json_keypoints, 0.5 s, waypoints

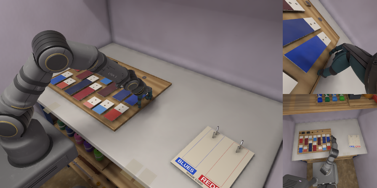R 540 -126 19, 0 0 -100, 100 1 0, 44, tips 17 1 104, 15 78 106, 5 36 63. Base. Camera -23 -613 651, 58 53 -62, 65 -76 -4
{"arm": {"points": [539.4, -125.8, 139.4, 508.0, -126.2, 19.3, 571.8, -125.4, 19.5], "thumb": [16.8, 0.9, 104.3], "index": [15.3, 78.0, 105.5], "middle": [5.1, 36.5, 62.7]}, "base": [0.0, 0.0, 0.000]}

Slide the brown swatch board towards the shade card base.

{"arm": {"points": [533.8, -195.8, 139.4, 503.2, -196.2, 19.3, 565.6, -196.4, 19.5], "thumb": [8.0, 1.5, 104.4], "index": [10.3, 77.0, 105.7], "middle": [5.2, 36.3, 62.8]}, "base": [0.0, 0.5, 0.000]}
